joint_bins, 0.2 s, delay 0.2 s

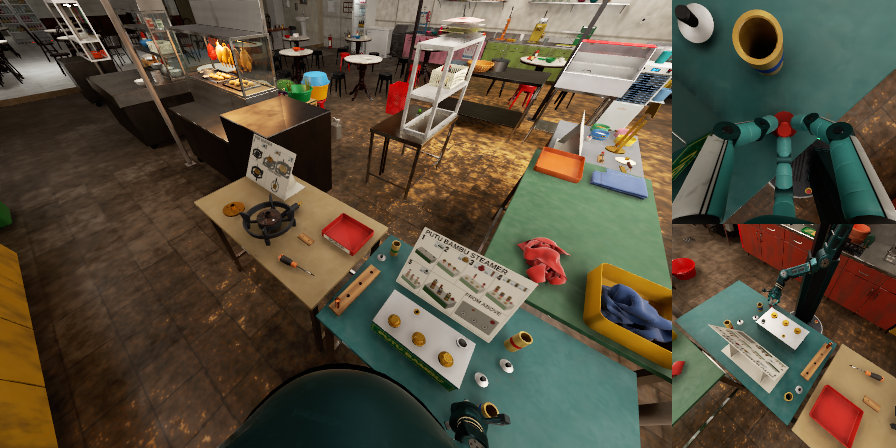R joints 87 5 64 55 -48 79, 170 -390 37, 4 -29 -96, -92 35 -15, 19, tips 0 -17 152, 16 9 152, -15 9 152. Torso joints 835. Base. Camera 110 4 971, 69 4 -72, 6 -100 0

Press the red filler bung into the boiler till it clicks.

128 128 128 128 128 128 1 128 134 124 121 124 123 134 124 123 128 128 128 128
